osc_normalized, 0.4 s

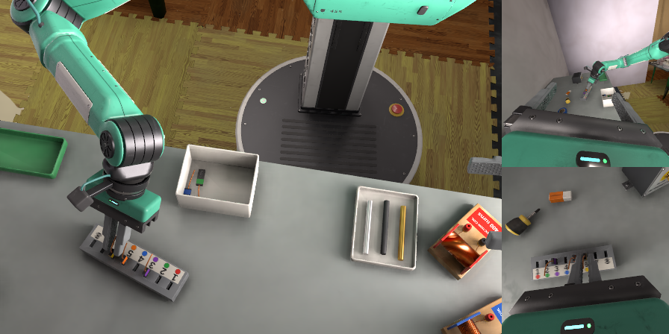R 588 -425 46, 51 -22 -83, -40 -92 0, 11. L 581 80 323, -3 -100 -7, -93 5 -36, 110. Camera 839 -181 903, -43 -3 -90, -8 100 0

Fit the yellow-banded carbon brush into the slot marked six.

[-0.002, 0.004, 0.258, 0.000, 0.000, 0.000, 0.80, 0.000, 0.000, 0.000, 0.000, 0.000, 0.000, -1.00]
